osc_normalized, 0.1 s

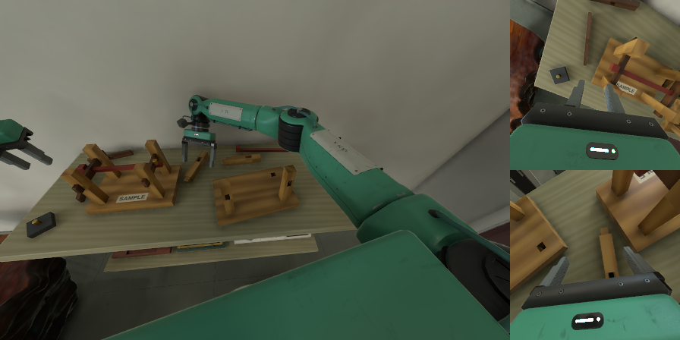R 654 52 66, -48 30 -82, 53 85 0, 107. L 614 450 219, 20 0 -98, 5 -100 1, 40. Base. Camera 131 -21 547, 64 -20 -74, -30 -96 0

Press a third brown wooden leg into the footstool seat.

[0.000, 0.000, -0.041, 0.001, 0.007, 0.000, -0.94, 0.000, 0.000, 0.000, 0.000, 0.000, 0.000, 0.27, 0.000, 0.000, 0.000]
